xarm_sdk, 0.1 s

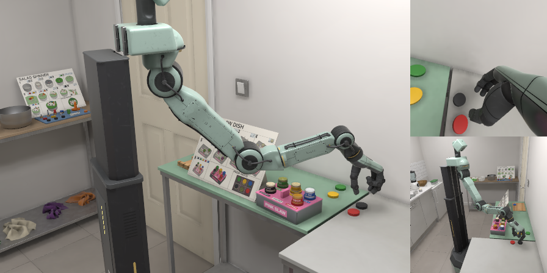R 766 -246 93, -1 1 -100, 98 -21 -1, 46, tips 19 24 148, 31 89 150, 8 89 150, -13 48 80. Base. Camera -447 -1449 891, 39 86 -33, 90 -43 -4
arm.set_servo_cartesian([765.5, -245.9, 93.2, -179.2, -0.4, 77.6])
arm.set_gripper_position(336)
arm.move_thumb(19.2, 24.0, 148.3)
arm.move_index(31.1, 88.6, 149.8)
arm.move_middle(8.1, 88.7, 149.8)
arm.move_ring(-13.2, 48.4, 79.9)
base.move(0.0, 0.0, 0.0)

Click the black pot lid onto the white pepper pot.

arm.set_servo_cartesian([777.0, -252.6, 88.1, -180.1, 0.0, 76.9])
arm.move_thumb(19.3, 23.3, 148.4)
arm.move_index(31.1, 87.9, 149.8)
arm.move_middle(8.0, 87.9, 149.8)
arm.move_ring(-13.0, 48.1, 79.2)
